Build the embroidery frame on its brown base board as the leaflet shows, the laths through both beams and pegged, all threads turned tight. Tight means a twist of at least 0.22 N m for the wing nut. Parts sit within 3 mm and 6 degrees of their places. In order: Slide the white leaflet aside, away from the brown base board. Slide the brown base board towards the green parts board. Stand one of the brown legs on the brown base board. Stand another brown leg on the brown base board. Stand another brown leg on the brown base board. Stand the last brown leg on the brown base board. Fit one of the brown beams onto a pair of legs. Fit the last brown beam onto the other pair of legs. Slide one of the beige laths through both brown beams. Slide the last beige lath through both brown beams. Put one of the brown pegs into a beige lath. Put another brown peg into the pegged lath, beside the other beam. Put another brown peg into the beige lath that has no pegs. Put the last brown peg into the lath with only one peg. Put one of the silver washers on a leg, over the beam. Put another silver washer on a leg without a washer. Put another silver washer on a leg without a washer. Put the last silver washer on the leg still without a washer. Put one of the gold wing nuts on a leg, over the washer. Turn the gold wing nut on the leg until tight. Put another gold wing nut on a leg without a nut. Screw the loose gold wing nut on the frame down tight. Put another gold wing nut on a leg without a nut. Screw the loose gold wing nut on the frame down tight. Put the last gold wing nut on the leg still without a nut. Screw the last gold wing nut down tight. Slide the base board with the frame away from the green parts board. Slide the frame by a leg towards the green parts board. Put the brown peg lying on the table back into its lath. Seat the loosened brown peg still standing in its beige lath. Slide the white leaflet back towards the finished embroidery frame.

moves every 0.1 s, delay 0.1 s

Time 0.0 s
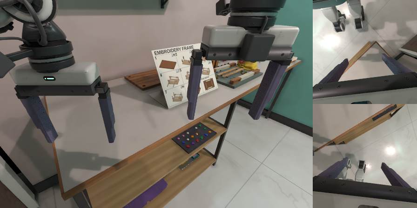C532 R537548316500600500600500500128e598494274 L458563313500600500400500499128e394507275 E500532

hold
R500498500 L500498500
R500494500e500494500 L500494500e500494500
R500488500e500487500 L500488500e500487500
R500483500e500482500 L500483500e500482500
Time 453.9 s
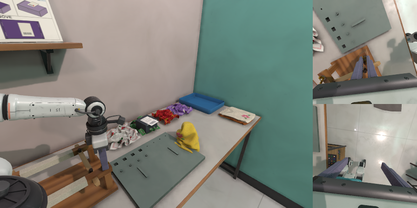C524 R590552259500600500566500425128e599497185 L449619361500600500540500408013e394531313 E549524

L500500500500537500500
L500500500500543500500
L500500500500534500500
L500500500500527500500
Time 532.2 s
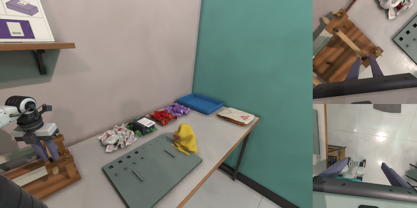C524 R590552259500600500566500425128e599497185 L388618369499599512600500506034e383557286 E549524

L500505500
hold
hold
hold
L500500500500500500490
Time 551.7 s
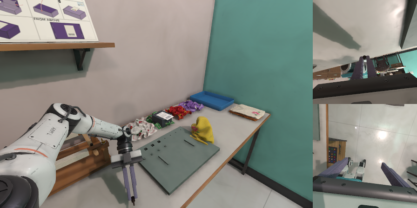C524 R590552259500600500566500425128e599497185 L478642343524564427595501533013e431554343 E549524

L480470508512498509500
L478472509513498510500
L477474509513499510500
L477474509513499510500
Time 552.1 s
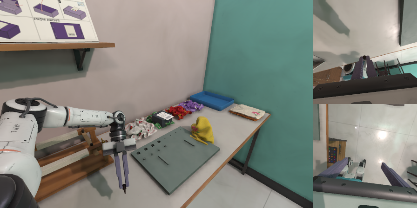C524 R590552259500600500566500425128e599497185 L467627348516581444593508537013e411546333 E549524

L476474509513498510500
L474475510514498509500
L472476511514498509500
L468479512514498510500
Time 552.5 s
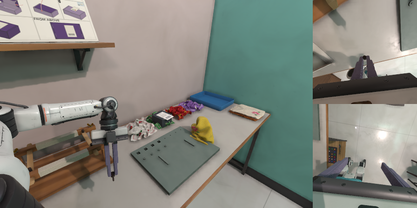C524 R590552259500600500566500425128e599497185 L456616352505593463590512542013e400547323 E549524

L463481514514498509500
L458485515514498509500e484509478
L454489516513497508500e483505476
L451495517512498507500e483493475
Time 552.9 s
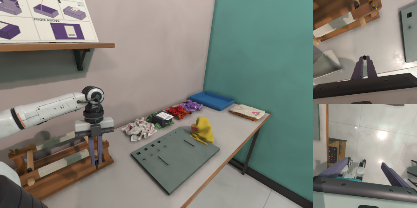C524 R590553259500600500566500425128e599498185 L440610358495598482587513548013e395550316 E549524

L449498517511498507500e485489476
L449499518512498507500
L449500517512498507500
L450500517511498506500
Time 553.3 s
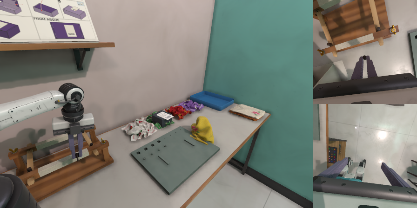C524 R590552259500600500566500425128e599497185 L418608365485599499584513553013e388546304 E549524

L450499517511498506500e491502476
L449499517512499506500e492503477
L449500517512499505500e493503477
L450499517512498505500e495504481
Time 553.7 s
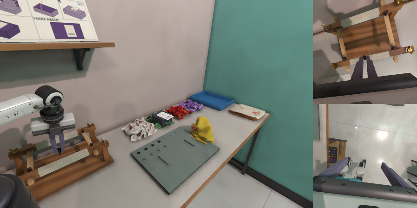C524 R590552259500600500566500425128e599497185 L395608373477596515581511557013e384546294 E549524

L450499517512498505500e496505483
L450499517512498505500
L450499516512498505500
L450498516512499505500
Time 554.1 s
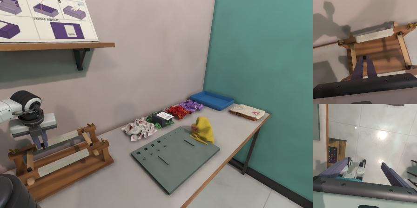C524 R590552259500600500566500425128e599497185 L372608380469590531579506561013e382548286 E549524

L451499517512499505500e499508491
L456502515511498505500e500512495
L464505513509499504500e501512496
L478509508506499502500
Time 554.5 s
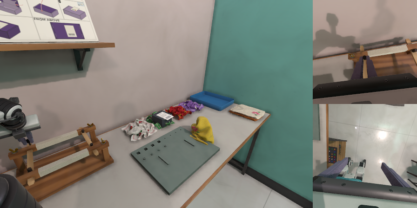C524 R590552259500600500566500425128e599498185 L350609387462581545577501563013e381553282 E549524

L491513504
L498510501
L501503501
hold
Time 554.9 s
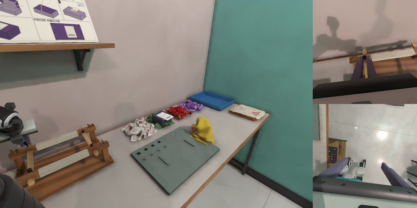C524 R590553259500600500566500425128e599498185 L347612388461579547577500564013e382555282 E549524

hold
L502504498
L504507496
L503507496
L502506498
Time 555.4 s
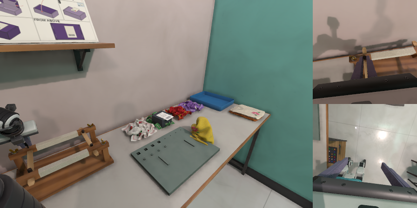C524 R590553259500600500566500425128e599498185 L348614387461579547577500564013e382555281 E549524

L501505500
L500505500
L500503500
hold
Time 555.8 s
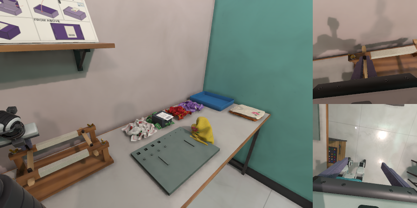C524 R590553259500600500566500425128e599498185 L349617387461580547577500564013e382556281 E549524

hold
L500501500
L500502500
L500503500
L500504500
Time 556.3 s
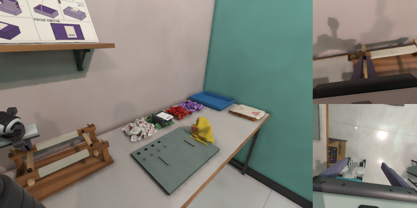C524 R590553259500600500566500425128e599498185 L349617387461580547577500564013e382556281 E549524

L500504500
L501502500
L502501499
hold
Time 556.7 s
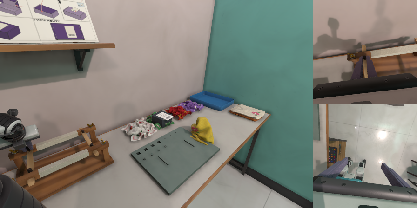C524 R590553259500600500566500425128e599498185 L349619387461580546577500564013e382556281 E549524

L501501498
L501502499
L501503499
L501504500
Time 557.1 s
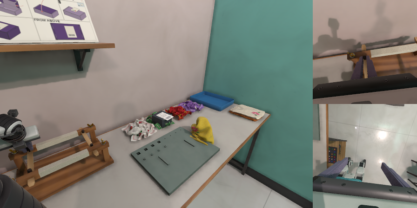C524 R590553259500600500566500425128e599498185 L349619386461579547577500564013e382557280 E549524

L500505500
L500505500
L500503500
L500501500
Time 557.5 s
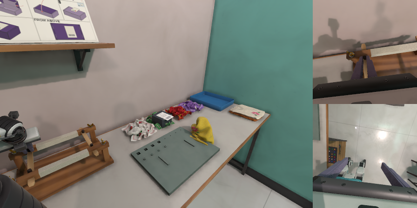C524 R590553259500600500566500425128e599498185 L349621386461580547577500564013e382557281 E549524

hold
hold
L500500500500500500513
hold
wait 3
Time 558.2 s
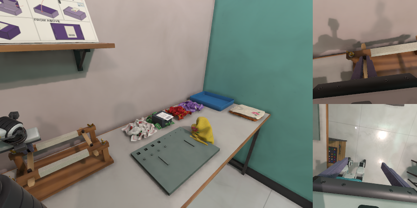C524 R590553259500600500566500425128e599498185 L349621386461580547577500564026e382557281 E549524

hold
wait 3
L502493498
L504486495500500500524
L507483493e498496491
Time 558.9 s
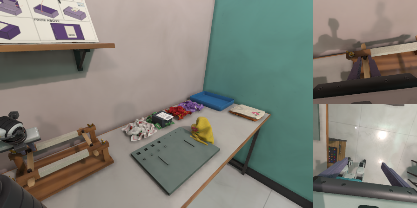C524 R590553259500600500566500425128e599498185 L350619386461579547577500564026e381556279 E549524

L510482493e498496491
L520479491499500499500e498493490
L531476489498500498500e499492494
L538474487497500498500e499491495
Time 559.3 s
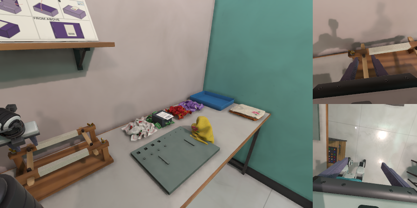C524 R590551259500600500566500425128e599497185 L355610382462580546577500564050e381553276 E549524

L541473487497500498500e499488499
L542474486496500497500e499491500
L542473486496500497500
L542473487497500497500
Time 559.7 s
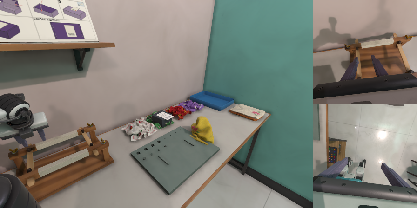C524 R590552259500600500566500425128e599497185 L373599377464583543577500564050e380549274 E549524

L542473487497500497500
L542473487496500497500
L539475487496500497500e502495519
L530482490497500498500
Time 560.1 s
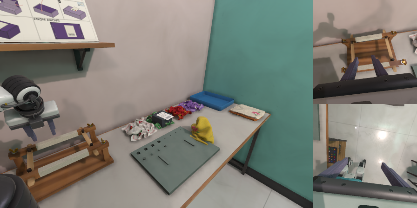C524 R590552259500600500566500425128e599497185 L391587371467586539577500564050e380545278 E549524

L519488494
L509494498499500499500
L504499500
hold
